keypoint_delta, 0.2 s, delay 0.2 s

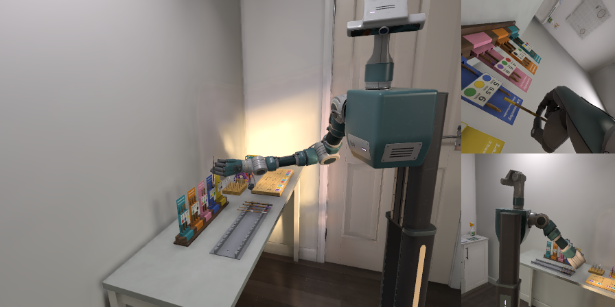R -109 399 1235, -93 -8 35, -35 -8 -94, 0, tips 17 36 106, 19 53 108, 6 43 70, -10 41 62, -22 39 56. Base. Camera 625, -1 26 97, 100 5 0

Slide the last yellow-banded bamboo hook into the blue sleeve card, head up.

R488506506501501502499499493t500502499i500499499m500500500r500500500l500500500 B500500500
